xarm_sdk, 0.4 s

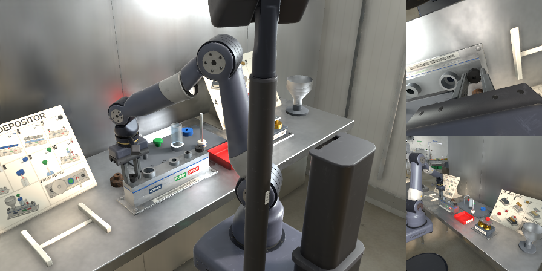R 411 192 1001, 0 0 -100, -1 100 0, 29. Base. Camera -495 692 1647, 67 -59 -45, -67 -74 -2
arm.set_servo_cartesian([410.8, 192.1, 1000.8, -179.9, -0.1, -179.2])
arm.set_gripper_position(223)
base.move(0.0, 0.0, 0.0)

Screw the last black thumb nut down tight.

arm.set_servo_cartesian([410.7, 192.1, 1000.3, -179.8, 0.5, -229.0])
arm.set_gripper_position(149)
base.move(0.0, 0.1, 0.0)
